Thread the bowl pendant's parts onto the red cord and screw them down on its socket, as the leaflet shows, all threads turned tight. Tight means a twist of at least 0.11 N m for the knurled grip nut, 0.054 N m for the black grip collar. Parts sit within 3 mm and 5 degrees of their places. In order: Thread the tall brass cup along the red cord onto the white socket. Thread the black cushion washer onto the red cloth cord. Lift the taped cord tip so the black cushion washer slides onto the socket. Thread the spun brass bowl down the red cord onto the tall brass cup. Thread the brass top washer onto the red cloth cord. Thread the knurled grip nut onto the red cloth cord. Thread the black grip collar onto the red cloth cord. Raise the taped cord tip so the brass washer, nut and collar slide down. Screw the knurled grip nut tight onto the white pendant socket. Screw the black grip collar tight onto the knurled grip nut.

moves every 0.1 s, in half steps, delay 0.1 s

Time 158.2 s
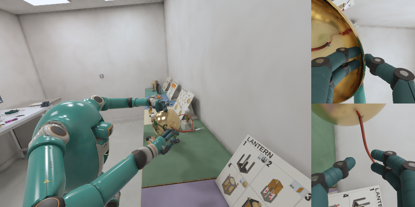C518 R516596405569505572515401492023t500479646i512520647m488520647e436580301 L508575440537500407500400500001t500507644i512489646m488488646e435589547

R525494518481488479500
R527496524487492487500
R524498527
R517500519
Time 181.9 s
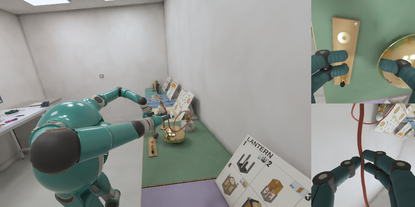C518 R507578423556514582419528551001t500489647i512507648m488508648e445543312 L481636507525595483595479524043t500532630i512472630m488472631e408565564

R493580480484494497500 L491508489509474525500
R491582479484494497500e502530492 L491510487507474524500i500499500
R493580480484494497500e502528494 L491510489507474524500t500499499
R493580480484494497500e502532494 L489510489507474524500
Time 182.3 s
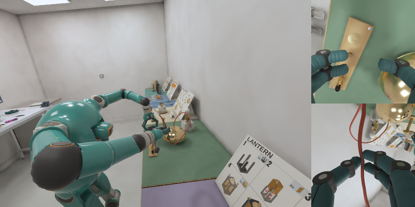C518 R506596418553523582417535544001t500489647i512507648m488508648e446550309 L478638505509599492591495541041t500530630i512472631m488472631e417570561

R491578479484494497500e500534494 L491506489504476526500
R493566484488494499500e502528498 L492522492503482522500
R498530492e500512500 L496536496
R500508498498500500500e500502500 L498550500500498502500
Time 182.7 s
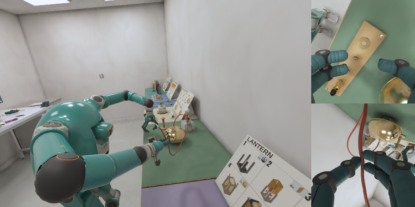C518 R504610414550530581416541536001t500489647i512507648m488508648e446557308 L476641503494600496583507555041t500529630i512472630m488471631e425574557

R498500502e502498500 L498552502
Re502498500 L500540500
hold
L502502500
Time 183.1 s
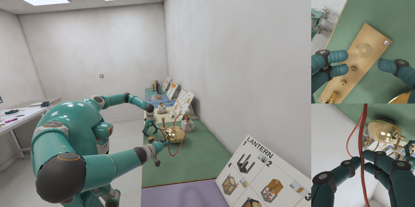C518 R504611415550530581416541536001t500489647i512507648m488508648e446558308 L476651503494600496583508555041t500529630i512472630m488471631e426579556

hold
hold
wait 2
R504500498
hold
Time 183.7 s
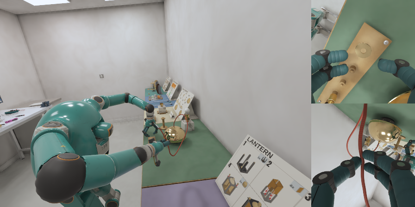C518 R504611415550530581416541536001t500489647i512507648m488508648e446557308 L476651503494600496583507555041t500529630i512472630m488471631e426579556

hold
hold
L498526500504500494500
L496550498507500490500
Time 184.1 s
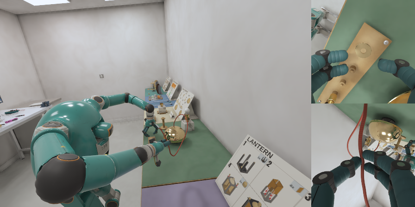C518 R505611414550530581416541537001t500489647i512507648m488508648e446558308 L476651503495600496583507555041t500529630i512472630m488471631e426579556

L494544498504500492500
L498522500
L500514500
L500514500
